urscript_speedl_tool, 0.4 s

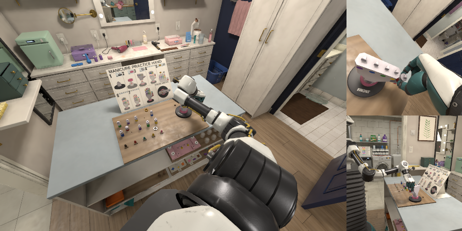R 141 550 619, 2 100 -2, 73 0 68, 6, tips 17 32 124, 17 61 125, 7 45 63, -10 43 56, -22 41 51. Base. Head -48 46. Camera 677, 1 73 68, 100 -1 0

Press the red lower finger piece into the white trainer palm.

speedl(in_tool([-0.003, -0.003, 0.025, 0.00, 0.00, 0.00]), a=5)
rq_move(255)
set_thumb([0.000, -0.003, 0.002])
set_index([0.000, 0.000, 0.000])
set_middle([0.000, 0.000, 0.000])
set_ring([0.000, 0.000, 0.000])
set_little([0.000, 0.000, 0.000])
set_base([0.000, 0.000, 0.000])
set_head([0.00, 0.00])
